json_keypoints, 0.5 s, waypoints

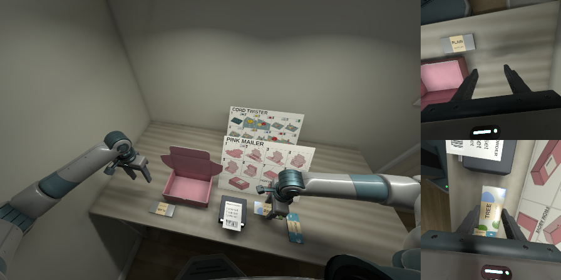R 350 -290 85, 0 0 -100, 96 -29 0, 57. L 533 293 131, 0 0 -100, 28 96 0, 70. Base. Camera 133 -8 807, 68 -6 -73, -9 -100 0
{"right": {"points": [349.2, -289.9, 205.2, 312.7, -278.4, 85.0, 386.7, -300.9, 85.3]}, "left": {"points": [533.1, 293.4, 251.4, 545.7, 336.5, 131.3, 520.4, 250.1, 131.4]}, "base": [0.0, 0.0, 0.000]}

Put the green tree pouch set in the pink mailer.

{"right": {"points": [407.2, -149.1, 262.3, 371.7, -138.4, 142.3, 442.7, -159.9, 142.3]}, "left": {"points": [533.6, 294.0, 251.0, 546.2, 336.9, 130.9, 520.9, 250.5, 131.1]}, "base": [-0.1, 0.0, 0.000]}
